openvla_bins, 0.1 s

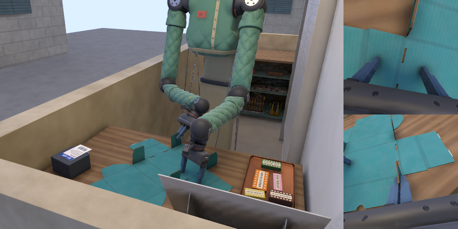R 29 114 1415, -60 77 -23, -65 -30 70, 2. L 80 256 1179, -18 95 26, -65 -31 70, 89. Base. Camera 709, 2 -92 -39

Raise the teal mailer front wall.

126 127 125 137 132 118 0 128 128 128 128 128 128 208 128 128 128
